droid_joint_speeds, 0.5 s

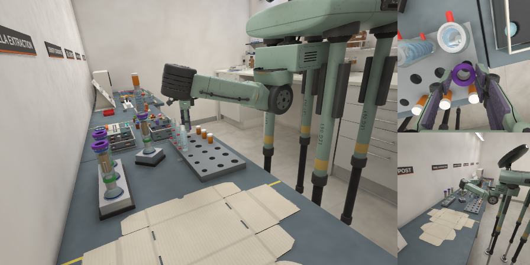R joints -6 106 85 121 74 86 -100, 451 -341 870, 0 0 -100, -26 -97 0, 42. Torso joints 609. Base. Camera 758 586 1200, -34 -87 -36, -91 40 -8

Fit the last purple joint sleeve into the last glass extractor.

[-0.52, 0.08, -0.46, 0.11, -0.32, 0.28, 0.18, 0.67, 0.000, 0.000, 0.000, 0.000]
